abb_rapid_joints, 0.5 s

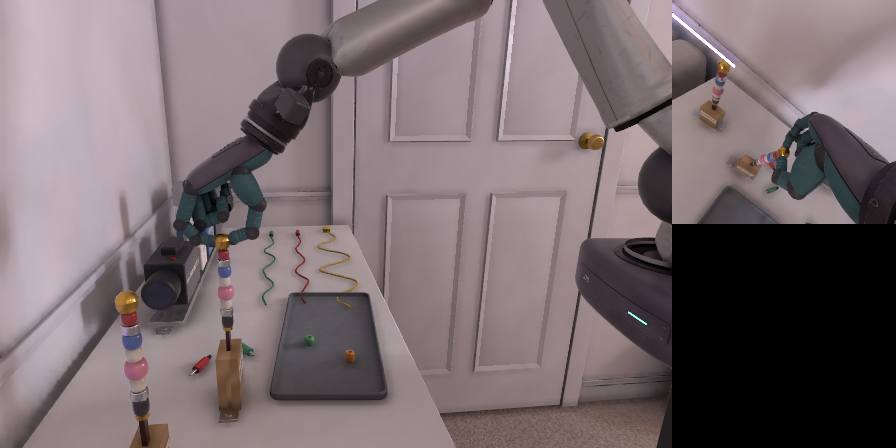R joints 27 36 41 89 -36 29 17, 649 44 216, -1 0 -100, 98 18 -2, 5, tips 19 32 106, 19 60 108, 6 44 64, -10 41 57, -22 41 52. Torso joints 627. Base. Camera 507 572 401, 1 -96 -28, -100 -1 0
MoveAbsJ [27.2,36.1,40.9,88.9,-36.4,29.2,17.1], vmax, fine, tool0;
g_MoveTo 5.1;
Set_thumb [18.7,32.0,105.9];
Set_index [18.5,60.4,107.9];
Set_middle [6.2,43.9,63.7];
Set_ring [-9.9,41.1,57.1];
Set_little [-21.5,40.9,51.7];
Set_torso [627.2];
Set_base [0.0,0.0,0.0];

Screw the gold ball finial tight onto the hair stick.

MoveAbsJ [-7.9,35.9,8.8,80.2,-47.5,57.9,91.1], vmax, fine, tool0;
g_MoveTo 0.0;
Set_thumb [18.8,35.5,103.9];
Set_index [19.4,53.9,105.6];
Set_middle [6.2,44.8,62.7];
Set_ring [-10.2,42.8,55.8];
Set_little [-21.5,41.7,51.0];
Set_base [-0.1,0.1,0.0];
